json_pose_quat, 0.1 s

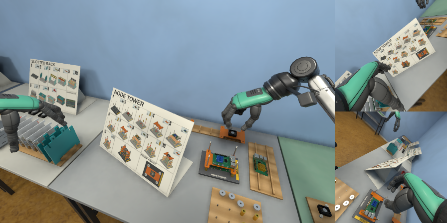R 509 -180 268, 0 3 -100, 18 98 3, 27, tips 15 26 124, 24 68 125, 6 68 125, -10 40 66, -22 39 60. L 383 372 313, 0 0 -100, -88 48 0, 96, tips 15 12 123, 21 -106 124, 4 -106 125, -13 -107 122, -28 -104 102. Base. Head 5 34. Camera 107 8 611, 80 7 -59, 9 -100 0
{"right": {"position": [0.509, -0.180, 0.268], "rotation": [0.000, 0.091, 0.996, 0.016], "gripper": 0.027, "thumb": [0.015, 0.026, 0.124], "index": [0.024, 0.068, 0.125], "middle": [0.006, 0.068, 0.125], "ring": [-0.010, 0.040, 0.066], "little": [-0.022, 0.039, 0.060]}, "left": {"position": [0.383, 0.372, 0.313], "rotation": [0.001, 0.512, -0.859, 0.000], "gripper": 0.096, "thumb": [0.015, 0.012, 0.123], "index": [0.021, -0.106, 0.124], "middle": [0.004, -0.106, 0.125], "ring": [-0.013, -0.107, 0.122], "little": [-0.028, -0.104, 0.102]}, "base": [0.000, 0.000, 0.000], "head": [0.085, 0.595]}

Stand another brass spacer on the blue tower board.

{"right": {"position": [0.477, -0.189, 0.229], "rotation": [0.002, 0.082, 0.996, 0.021], "gripper": 0.023, "thumb": [0.015, 0.028, 0.124], "index": [0.024, 0.067, 0.125], "middle": [0.006, 0.066, 0.125], "little": [-0.021, 0.039, 0.060]}, "left": {"rotation": [0.000, 0.512, -0.859, -0.001]}}
